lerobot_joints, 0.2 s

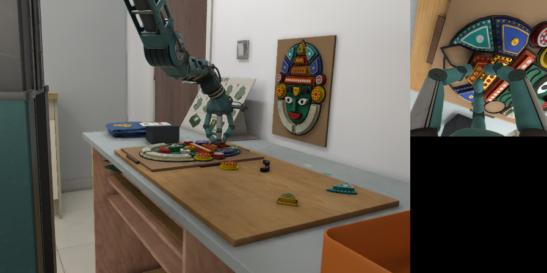R joints -53 34 51 -29 -55 -131, 436 399 59, 0 0 -100, -97 -25 0, 23, tips 0 -21 152, 17 10 152, -16 9 152. Torso joints 777. Base. Camera 67 -801 302, 25 95 -18, 97 -25 3
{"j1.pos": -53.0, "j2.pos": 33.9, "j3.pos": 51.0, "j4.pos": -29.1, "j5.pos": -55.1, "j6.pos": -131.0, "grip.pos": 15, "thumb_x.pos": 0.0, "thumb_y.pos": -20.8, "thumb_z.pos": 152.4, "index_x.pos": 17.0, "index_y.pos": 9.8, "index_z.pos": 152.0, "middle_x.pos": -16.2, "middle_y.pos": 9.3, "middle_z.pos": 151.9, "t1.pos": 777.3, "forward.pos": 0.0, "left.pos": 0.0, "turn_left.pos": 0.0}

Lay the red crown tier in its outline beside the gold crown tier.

{"j1.pos": -53.1, "j2.pos": 34.2, "j3.pos": 49.8, "j4.pos": -29.5, "j5.pos": -54.3, "j6.pos": -130.3, "grip.pos": 5, "thumb_x.pos": 0.0, "thumb_y.pos": -14.2, "thumb_z.pos": 149.9, "index_x.pos": 13.9, "index_y.pos": 5.8, "index_z.pos": 150.7, "middle_x.pos": -12.3, "middle_y.pos": 3.4, "middle_z.pos": 149.4, "t1.pos": 777.3, "forward.pos": -0.1, "left.pos": 0.0, "turn_left.pos": 0.0}
